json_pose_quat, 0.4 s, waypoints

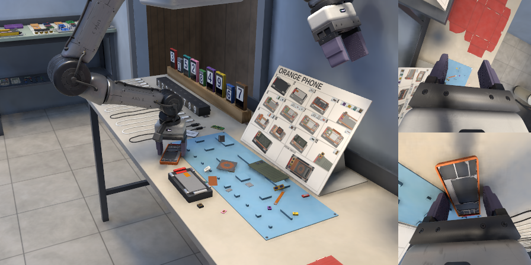R 46 -137 19, 1 4 -100, -76 -64 -3, 70. L 624 -116 442, 56 0 -83, -1 -100 -1, 63. Base. Camera 1060 -900 645, -69 60 -41, 66 75 0
{"right": {"position": [0.046, -0.137, 0.019], "rotation": [0.019, -0.907, 0.422, 0.002], "gripper": 0.070}, "left": {"position": [0.624, -0.116, 0.442], "rotation": [0.001, -0.956, 0.007, -0.294], "gripper": 0.063}, "base": [0.000, 0.000, 0.000]}

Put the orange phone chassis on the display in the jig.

{"right": {"position": [0.045, -0.137, 0.015], "rotation": [0.019, -0.907, 0.422, 0.003], "gripper": 0.057}}
